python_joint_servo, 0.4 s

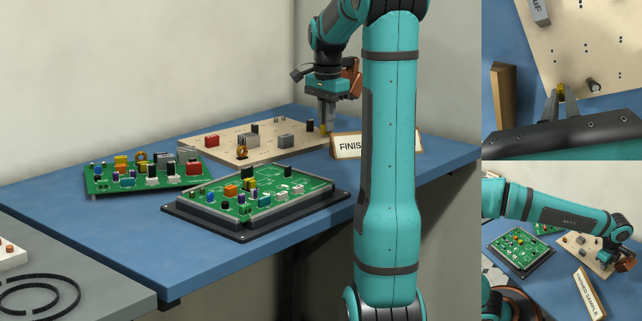R joints 45 0 112 0 68 58, 467 -405 41, 0 0 -100, 98 -22 0, 12. Base. Camera -585 1161 601, 61 -72 -33, -77 -64 -1
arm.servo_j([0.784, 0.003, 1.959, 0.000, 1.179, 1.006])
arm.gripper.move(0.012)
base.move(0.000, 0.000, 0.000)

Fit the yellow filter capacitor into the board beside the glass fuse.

arm.servo_j([0.782, -0.011, 1.926, 0.000, 1.226, 1.009])
arm.gripper.move(0.008)
